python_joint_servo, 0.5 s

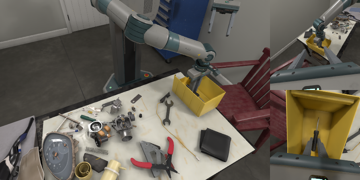R joints 93 1 -114 74 101 -67 67, 639 74 50, 0 1 -100, 6 -100 -1, 21. L joints 71 77 -56 136 -94 55 16, 532 249 316, 54 -55 -64, -71 -70 0, 80. Torso joints 655. Camera 1120 -538 815, -60 30 -74, 44 90 1
right.servo_j([1.630, 0.013, -1.993, 1.288, 1.757, -1.177, 1.168])
right.gripper.move(0.021)
left.servo_j([1.242, 1.342, -0.973, 2.378, -1.649, 0.962, 0.287])
left.gripper.move(0.080)
torso.move(0.655)

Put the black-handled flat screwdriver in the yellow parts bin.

right.servo_j([1.606, 0.005, -2.020, 1.278, 1.745, -1.142, 1.169])
right.gripper.move(0.000)
left.servo_j([1.264, 1.343, -0.987, 2.376, -1.641, 0.964, 0.288])
torso.move(0.651)
